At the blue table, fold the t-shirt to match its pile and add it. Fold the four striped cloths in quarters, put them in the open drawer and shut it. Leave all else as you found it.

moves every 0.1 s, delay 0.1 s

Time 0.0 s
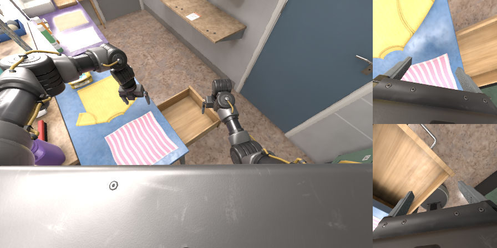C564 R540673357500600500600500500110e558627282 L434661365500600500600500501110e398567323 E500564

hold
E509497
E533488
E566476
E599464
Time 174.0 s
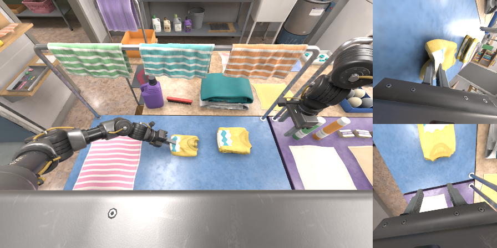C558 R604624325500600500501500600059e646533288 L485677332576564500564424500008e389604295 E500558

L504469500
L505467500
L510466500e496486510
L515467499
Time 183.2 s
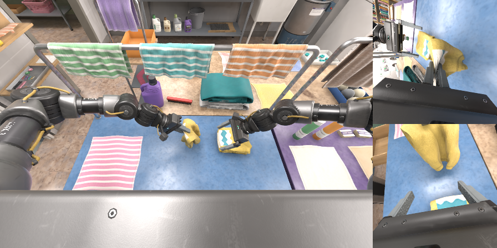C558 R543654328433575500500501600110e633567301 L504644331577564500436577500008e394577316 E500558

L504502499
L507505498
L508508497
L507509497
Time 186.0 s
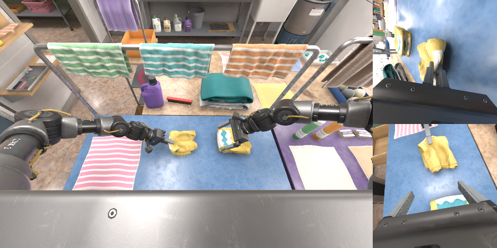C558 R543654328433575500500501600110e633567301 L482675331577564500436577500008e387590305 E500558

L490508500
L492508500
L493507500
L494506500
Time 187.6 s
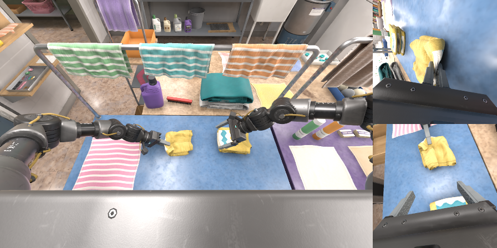C558 R540654330436577500501501600102e631567303 L476681331577564500436577500008e386592303 E500558

R477503507500500494496
R475505507500500494500e472499523
R474506507500500494496
R472507508501500494500
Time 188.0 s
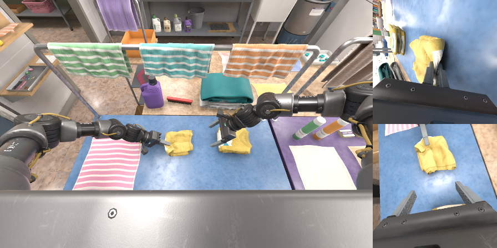C558 R531656332443582500501501600094e622567311 L476681331577564500436577500008e386592303 E500558

R470509508501500494496
R470511507500500494500
R469512506500500493496
R469512506500500493500
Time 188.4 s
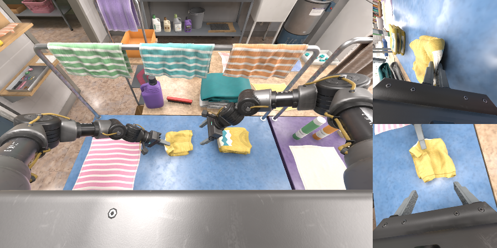C558 R518660335450586500501500600086e608569320 L476681331577564500436577500008e386592303 E500558

R468514506500500494496
R469516506500500494500e455506512
R472519504500500494496e457507509
R478520503501500494500e462509505
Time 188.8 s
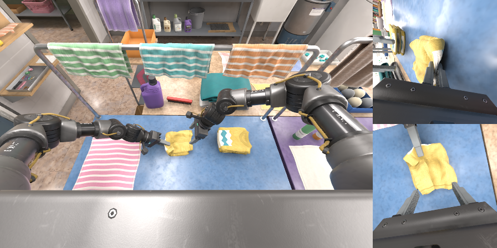C558 R506666338458591500501500600078e590572325 L476681331577564500436577500008e386592303 E500558

R487521501501501494496e470511502
R494521501500501494500
R499521500500500494496
R499520500500500494500
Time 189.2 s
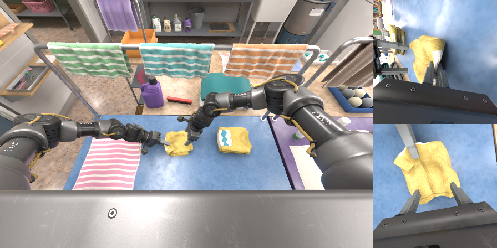C558 R501675339466594500502500600070e577576327 L476681331577564500436577500008e386592303 E500558

R500519499500500494496
R500516499500500494500
R500509498
R500503496501500499496
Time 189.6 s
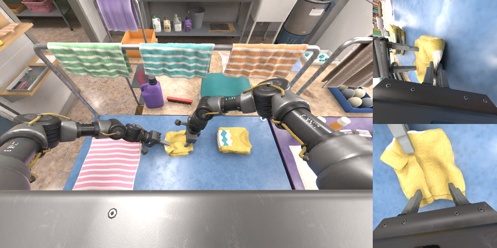C558 R500682338473596500501500600066e569579326 L476681331577564500436577500008e386592303 E500558

R500500495
R501500495500500500496
R500500496
R500500496500500500496
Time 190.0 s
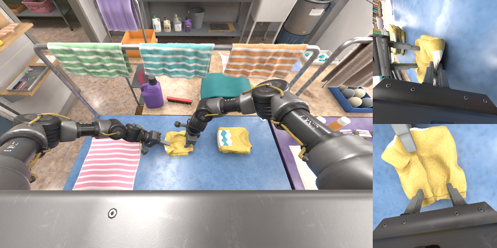C558 R500682337474596501501500600058e568580326 L476681331577564500436577500008e386592303 E500558

R500500495
R500500495500500500496
R500500495
R500500496500500500504
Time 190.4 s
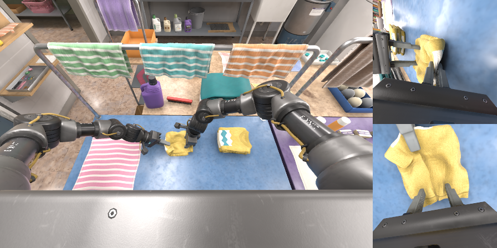C558 R500682335474596501501500600050e569581326 L476681331577564500436577500008e386592303 E500558

R500500495
R500499495500500500511
R500499495
R500500496500500500508
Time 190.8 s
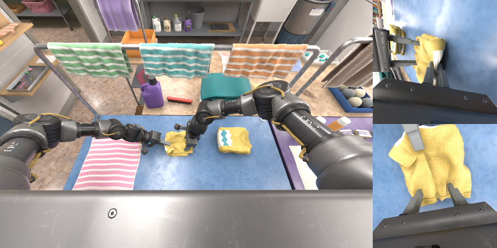C558 R500682333474596501501500600062e570581325 L476681331577564500436577500008e386592303 E500558

R500500496
R500500495500500500509
R500500495
R500500495500500500508
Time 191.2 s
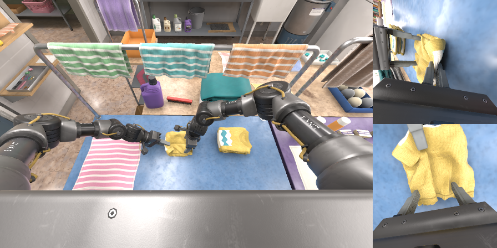C558 R500682331474596501501500600079e570581325 L476681331577564500436577500008e386592303 E500558

R500500496e498497501
R500500495500500500509e499497501
R500500495
R500500495500500500508
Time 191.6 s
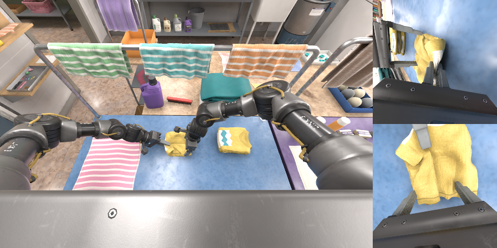C558 R500683329474596501501500600096e570581325 L476681331577564500436577500008e386592303 E500558

R500500496
R500500496
hold
hold
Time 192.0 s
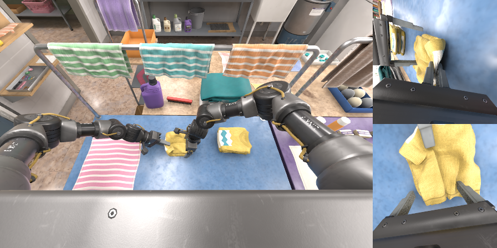C558 R500683327474596501501500600104e570581325 L476681331577564500436577500008e386592303 E500558

hold
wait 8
R501495500500500503506
R502489500500500505500
R503484500500500506500
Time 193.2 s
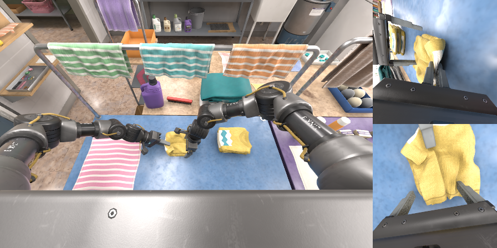C558 R500681327471596501501500600104e572581325 L477681331577564500436577500008e386592303 E500558

R504482500500500507500
R505482501500500507500
R508485501500500507500
R511488501500500507500
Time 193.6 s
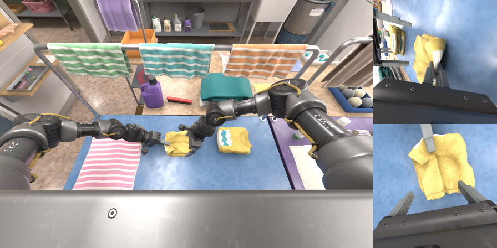C558 R502674328463593501501499600110e580579325 L476681331577564500436577500008e386592303 E500558

R515491502500500507500
R520493503500500507500
R525495503499500507500
R527496504499500507500e535497488
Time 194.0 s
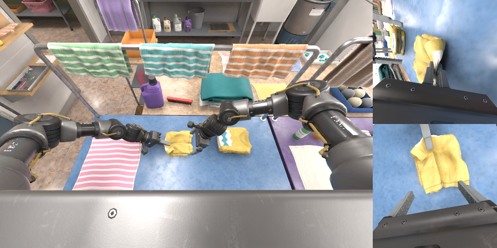C558 R509671329454589501501500600110e593578323 L476681331577564500436577500008e386592303 E500558

R528496504500500507500e535495487
R527497504500500507500
R525498505500500507500
R521500505500500507500
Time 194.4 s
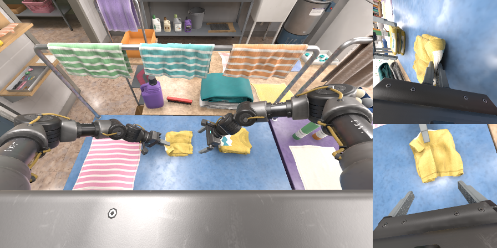C558 R520669330445584501501500600110e607576317 L476681331577564500436577500008e386592303 E500558

R517501505500500507500
R513503504500500506500
R510504503500500506500
R506503502500500504500
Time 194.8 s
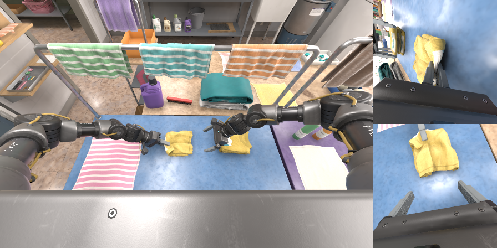C558 R527670332438578501501500600110e615577312 L476681331577564500436577500008e386592303 E500558

hold
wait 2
L500499500500500500515
hold
hold
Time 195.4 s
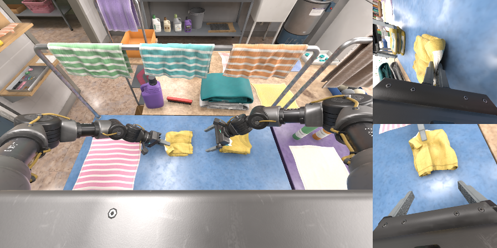C558 R528671333436577500501500600110e617578310 L476681331577564500436577500008e386592303 E500558

hold
hold
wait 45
L500499500
hold
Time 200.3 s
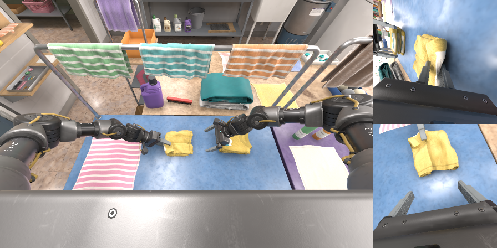C558 R528671333436577500501500600110e617578310 L476681331577564500436577500023e386592303 E500558

L500499500
L500499500
L499498500
L495499500
R499498500501497498496 L491499500
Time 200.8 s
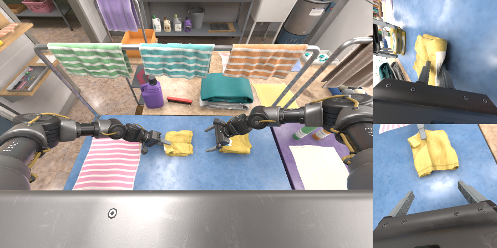C558 R528671333436577500501500600110e617578310 L476680331577564500436577500023e386591303 E500558

R496495500502493494500 L489499499
R492491501504490491500 L487498499
R489489501504489490500 L486498500
R487489502504489490496 L484498500
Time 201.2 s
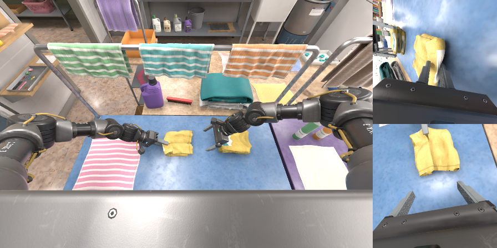C558 R526669333441581498493498600106e613575314 L472680331577564500436577500023e383590302 E500558

R486489502504489490500 L484497500
R486489501504489490496e470480520 L484495499498497502500
R484490501504489491500e465480520 L484492499495491506500
R482492501504489491496e462483518 L484490499492487508500
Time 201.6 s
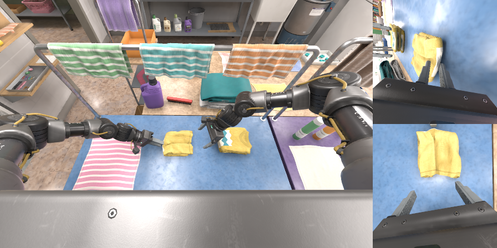C558 R521664333454589495477494597098e603568322 L466678330576565500435576498023e379588300 E500558

R480495500504489490500 L484488499491486509500
R479498500504489490496 L484486498491486509500
R477501501504489490500 L484485498491487508500e488482499
R476504500504489490496 L483486498492487508500
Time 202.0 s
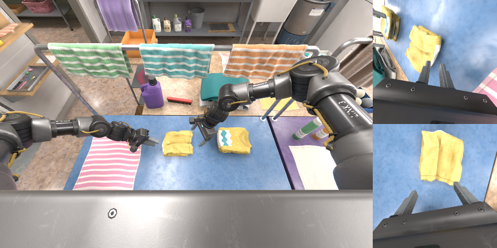C558 R513662334467594494461493592090e587562329 L459674330567574506429566477023e373582298 E500558

R475507500504489490500 L483487498491487509500
R475509500504489490500 L483489498491486509500
R476510500504489490500 L483490498491486508500
R480511500504489490500 L483491498491486509500
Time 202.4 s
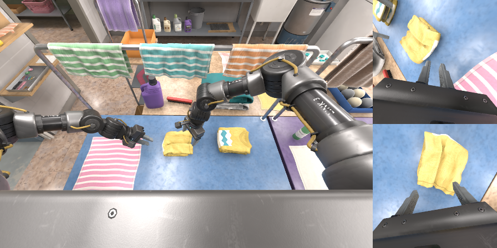C558 R503665334481598495446494584086e566561331 L452668329556582508428553455023e369575297 E500558

R483511500504490490500 L484491498491487509500
R486511500504490491500e461509492 L486492498492487509500
R490512500503492493500e473515491 L487493497492487509500
R492513500502495496500e483518492 L488494497491487508500
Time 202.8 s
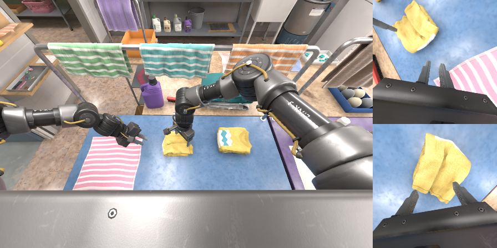C558 R496669334496600498434499575086e547563329 L446665328544589507433538436023e368571298 E500558

R494513500501497498500e490517493 L490495498491487508500
R496513500e494516494 L491496498491486509500
R497511500e497514495 L492496499491486509500
R498508500 L494497499493489507500
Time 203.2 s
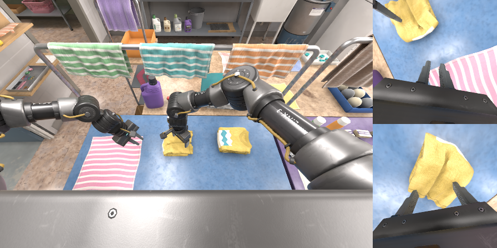C558 R493675334500600500430500571086e542570326 L441662327532595503444522420023e369567301 E500558

R499504499 L497499499496495504500
hold
hold
R500500500
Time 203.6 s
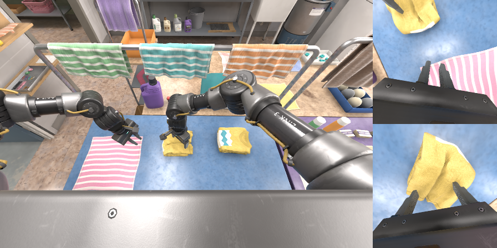C558 R492677334500600500430500571086e541572325 L439662327526597500451513414023e372566304 E500558

hold
R501501500
R500502500
R500502500
R500502500
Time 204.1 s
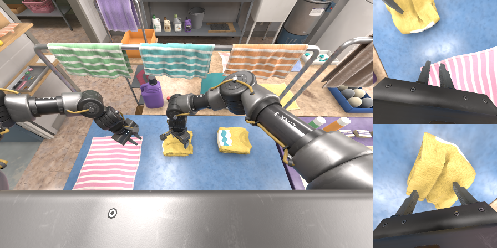C558 R492677334500600500430500571086e541573325 L439662327526597500451513414023e372566304 E500558

hold
R500502499
R500502499
R500502500
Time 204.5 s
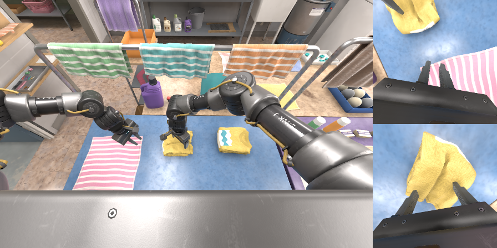C558 R492678334500600500430500571086e541573325 L439662327526597500451513414023e372566304 E500558

R501502500
hold
R501502500
R500502500
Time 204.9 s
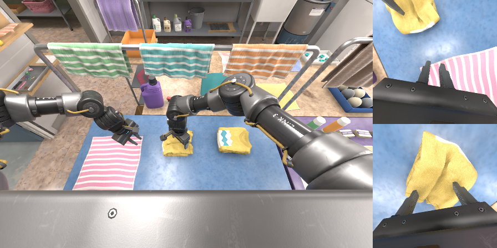C558 R492679334500600500430500571086e541574324 L439662327526597500451513414023e372566304 E500558

R500502500
R500502500
hold
R500501500
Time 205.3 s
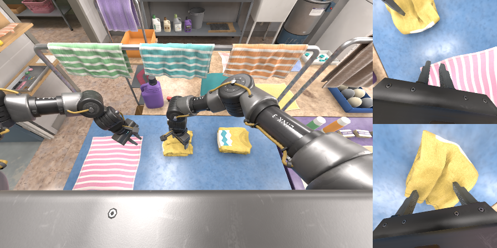C558 R492680334500600500430500571086e541574324 L439662327526597500451513414023e372566304 E500558

R500501500500500500497
R500501500500500500496
R500500500500500500509
hold
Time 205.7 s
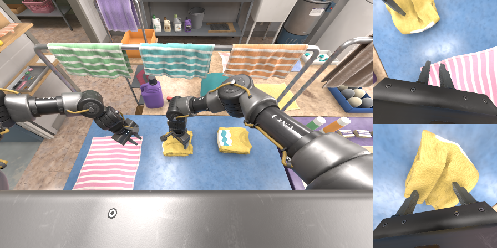C558 R492680334500600500430500571082e540575324 L439662327526597500451513414023e372566304 E500558

hold
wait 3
R500501500
R500502500
R500503499
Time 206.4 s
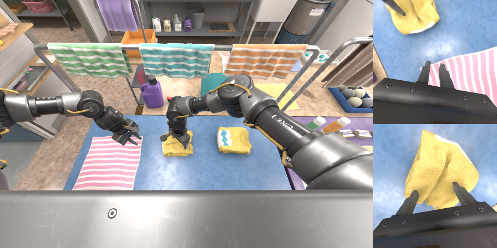C558 R492680334500600500430500571085e540575324 L439662327526597500451513414023e372566304 E500558

hold
R501502500
R501502500
R500503500
